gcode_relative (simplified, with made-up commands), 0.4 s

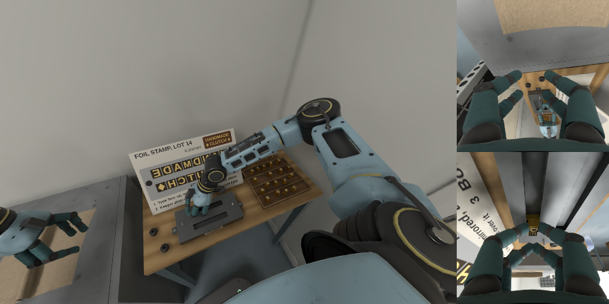R 407 -39 903, 3 47 -88, -100 7 0, 8, tips 19 -11 129, 19 14 131, -19 5 128, -19 -5 128. L 421 264 1019, -8 -28 -96, 96 -27 0, 33, tips 19 25 131, 19 -24 131, -19 -24 131, -19 24 131. Base. Head -28 45. Camera 125 -38 1461, 62 -34 -71, -48 -88 0

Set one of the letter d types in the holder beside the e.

T1 G91 G1 X0.1 Y0.9 Z-1.6 A0.0 B0.0 C0.0 S0.0
T1 M100 (index) 0.0 0.0 1.0
T2 G91 G1 X0.0 Y0.0 Z0.0 A0.0 B0.0 C0.0 S32.9
